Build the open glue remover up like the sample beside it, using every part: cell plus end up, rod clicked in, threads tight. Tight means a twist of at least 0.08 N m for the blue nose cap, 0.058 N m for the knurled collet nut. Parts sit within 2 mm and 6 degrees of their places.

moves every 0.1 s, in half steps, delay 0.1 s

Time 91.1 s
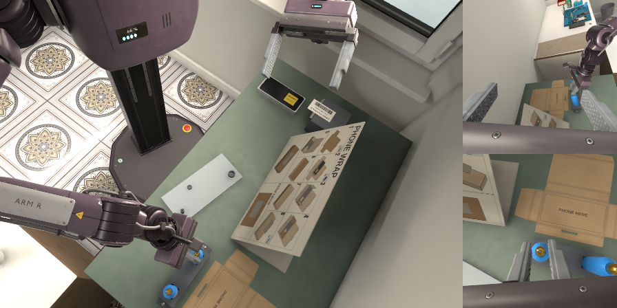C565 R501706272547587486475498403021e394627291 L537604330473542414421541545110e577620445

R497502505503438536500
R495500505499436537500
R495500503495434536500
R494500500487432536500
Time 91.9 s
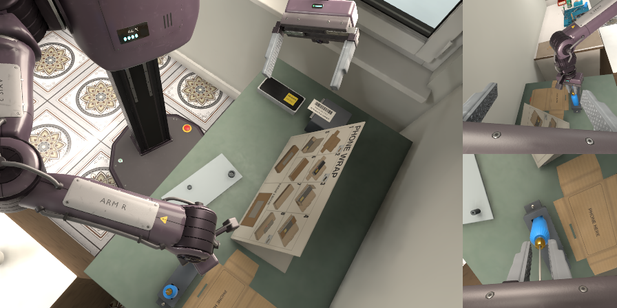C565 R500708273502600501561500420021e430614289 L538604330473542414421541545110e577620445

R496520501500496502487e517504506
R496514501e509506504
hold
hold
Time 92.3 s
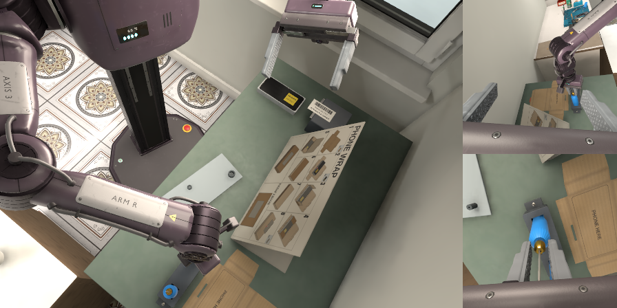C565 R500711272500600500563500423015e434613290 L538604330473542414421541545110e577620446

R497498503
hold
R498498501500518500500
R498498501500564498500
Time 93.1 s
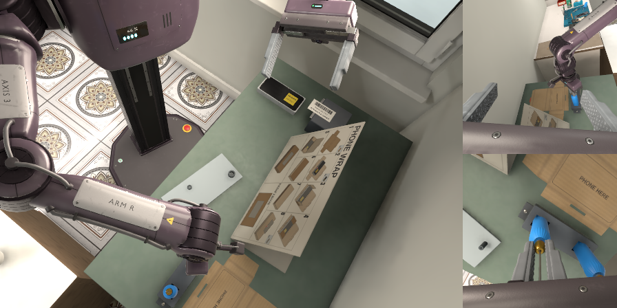C565 R500711273500600500493500400013e433615290 L538604330473542414421541545110e577620446

R498498501498616500500e504504501
R498500501498616500500e506500501
R498498501500614500500e508500502
R498498501500614500500e510498502
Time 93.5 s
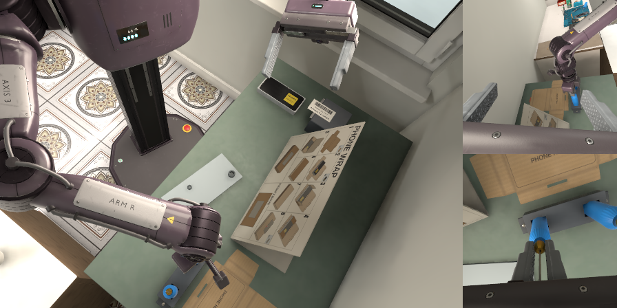C565 R500711273500600500419500441013e433616290 L538604330473542414421541545110e577620446

R498498501500614500500e508502502
R498498501500616500500e503504503
R498500501500616500500e505502503
R496498499500614500500e503498503
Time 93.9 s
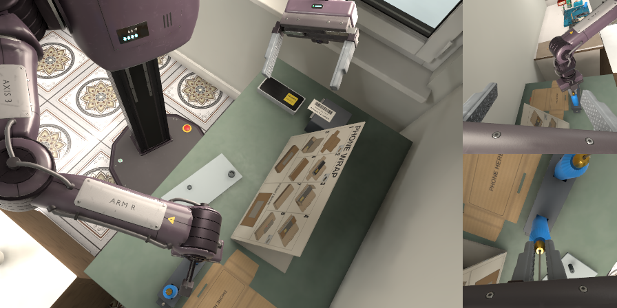C565 R500711273500600500403500524013e433616290 L538604330473542414421541545110e577620446

R496498501500614500500e506498501
R498498501500616500500e506502501
R498498501500614500500e506506501
R498498501500614500500e503500503
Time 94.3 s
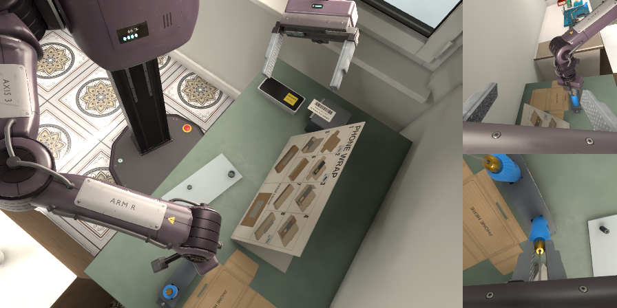C565 R500711273500600500456500590013e433615290 L538604330473542414421541545110e577620446

R498498501498614500500e506502501
R498498501498614500500e506502501
R498500501500616498500e504500501
R496498499500616498500
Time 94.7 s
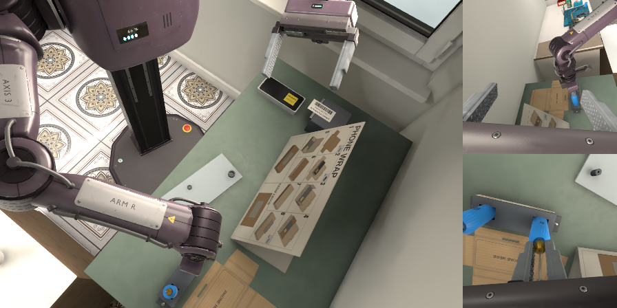C565 R500711273500600500540501592013e433616290 L538604330473542414421541545110e577620446

R496498499500614500500e501516502
R498500501500614500500
R498500501500596500514
R498498501500552500508
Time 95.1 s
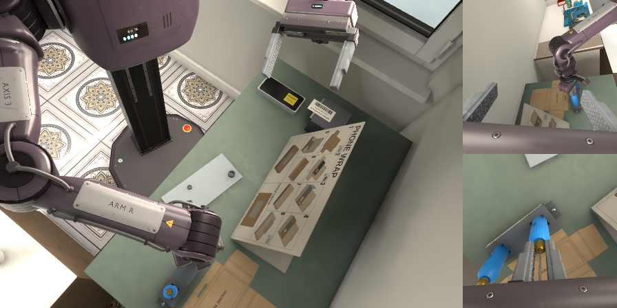C565 R500711273500600500596500529013e432618290 L538604330473542414421541545110e577620446

hold
hold
R496498501500500498500
hold
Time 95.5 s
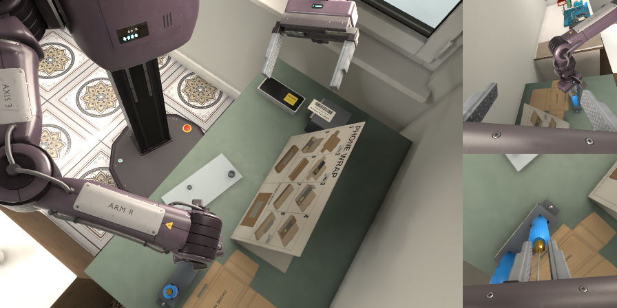C565 R500711273500600500599500516021e432620290 L538604330473542414421541545110e577619446

R496500501500482500500
R498500501500436500500e512484501
R500498502500400500500
R498496501500388500500
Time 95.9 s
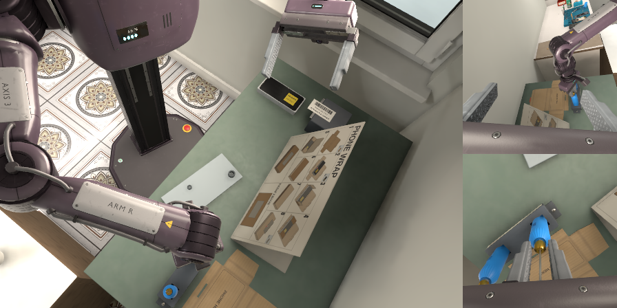C565 R500712272500600500589500546021e432618290 L538604330473542414421541545110e577619446

R498498501500386500500e512476503
R496500501500386500500
R498498501500384500500
R498498501500386500500e516474504
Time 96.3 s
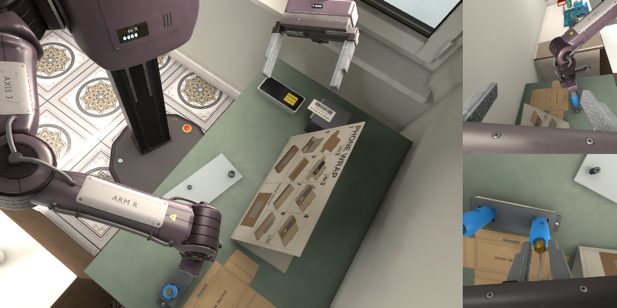C565 R500711273500600500533500594021e434613290 L538604330473542414421541545110e577619446

R498498501500386500500
R498498501500386498500e515470506
R496498501500384498500
R496498501500386500500
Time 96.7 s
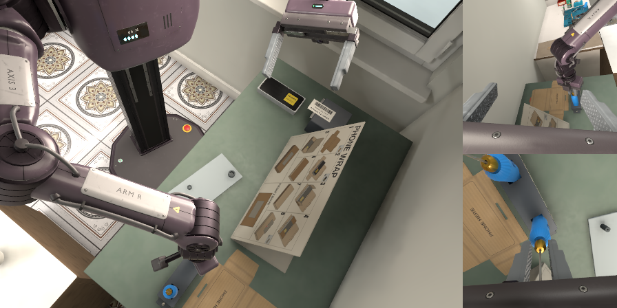C565 R500711273500600500440500580021e436607291 L538604330473542414421541545110e577620446

R498498501500386500500e513490505
R498498501500386500500e506500501
R496500501500386500500e504508501
R496498501500386500500e504504501
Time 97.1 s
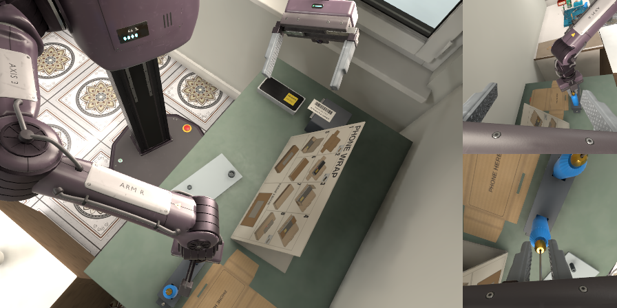C565 R500711273500600500400500505021e438603292 L538604330473542414421541545110e577619446

R496498499500386498500e502500500
R498498500500384498500e504502501
R498500501500384500500e506506501
R498498501498386500500e504504501
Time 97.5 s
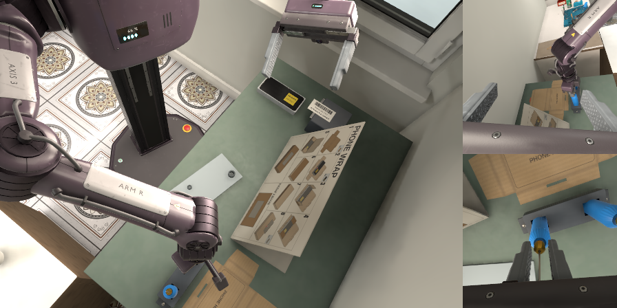C565 R500711273500600500425500434021e438603292 L538604330473542414421541545110e577619446

R498498501500386500500e502504500 Le501506494
R496498501500386500500e504502501
R496498501500386500500e504500501
R498498501500386500500e504502501
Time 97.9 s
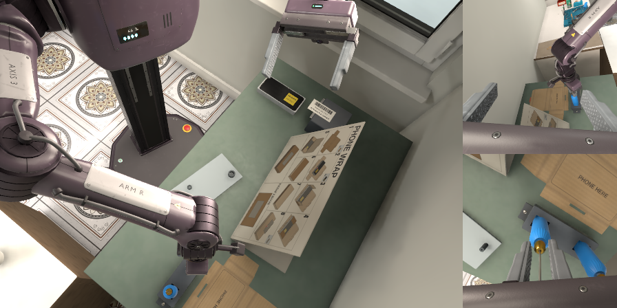C565 R500711273500600500512500401021e438603292 L538604330473542414421541545110e577620446

R498500501500402500487
R498498500500448500500
hold
hold
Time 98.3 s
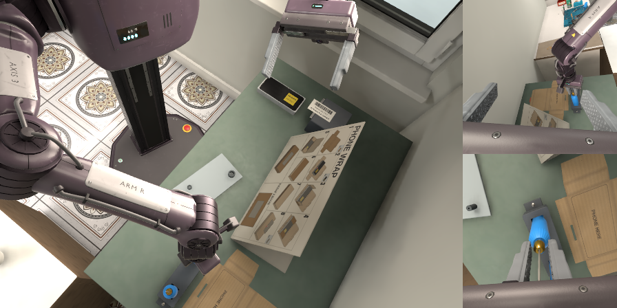C565 R500711273500600500563500422021e438602292 L538604330473542414421541545110e577620446

hold
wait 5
R496498501
hold
hold
